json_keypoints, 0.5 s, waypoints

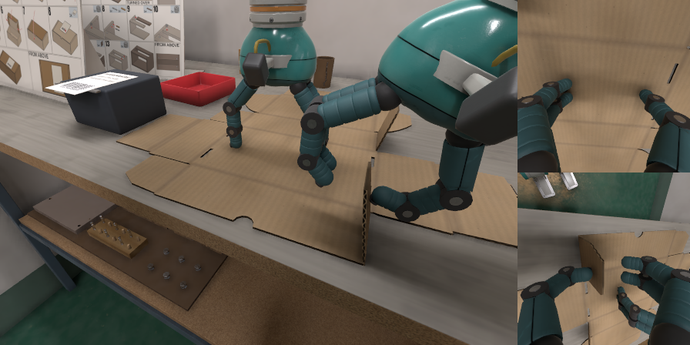R 369 -73 43, 13 36 -93, 29 88 38, 36, tips 0 -23 126, 12 30 131, -12 30 131. L 501 -8 18, 0 -2 -100, 34 94 -2, 97, tips 0 61 145, 12 -53 146, -12 -54 147. Base. Head 2 35. Camera 192 4 185, 82 3 -57, 4 -100 0
{"right": {"points": [353.8, -115.7, 154.2, 360.9, -97.6, 32.6, 377.3, -48.5, 53.7], "thumb": [0.0, -22.9, 125.8], "index": [11.5, 30.1, 130.7], "middle": [-11.5, 30.1, 130.7]}, "left": {"points": [501.2, -5.8, 138.1, 521.4, 47.1, 17.2, 481.0, -63.1, 19.2], "thumb": [0.0, 61.2, 144.8], "index": [11.5, -52.6, 146.5], "middle": [-11.5, -54.1, 146.7]}, "base": [0.0, 0.0, 0.000], "head": [0.036, 0.605]}

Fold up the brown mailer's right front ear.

{"right": {"points": [354.2, -124.5, 159.6, 364.3, -94.7, 39.7, 381.7, -43.2, 70.1], "thumb": [0.0, -29.8, 131.2], "index": [11.5, 29.6, 130.2], "middle": [-11.5, 29.6, 130.2]}, "left": {"points": [498.1, -7.7, 125.5, 517.6, 47.6, 5.2, 476.6, -63.6, 5.8], "thumb": [0.0, 58.6, 145.8], "index": [11.5, -57.3, 146.5], "middle": [-11.5, -56.7, 147.0]}, "base": [0.2, 0.2, 0.000]}
